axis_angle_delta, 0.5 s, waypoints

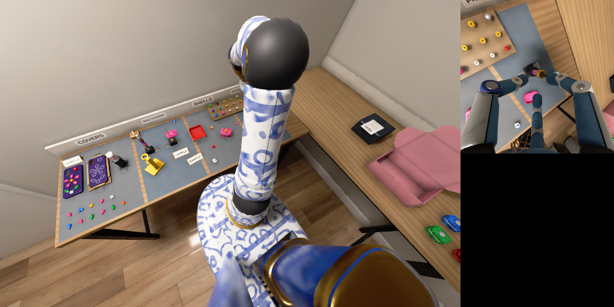R 434 -314 1012, 6 -46 -89, -89 -43 17, 36, tips 0 -26 146, 22 13 146, -23 13 146. Base. Camera -5 116 1511, 41 -27 -87, -55 -84 0

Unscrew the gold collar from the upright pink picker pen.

position: -0.7 -3.3 -2.5; rotation: 0.51 -0.16 -0.84 50.7; gripper: 3.6; thumb: 0.0 0.0 0.0; index: 0.0 0.0 0.0; middle: 0.0 0.0 0.0
base: 0.0 0.0 0.0
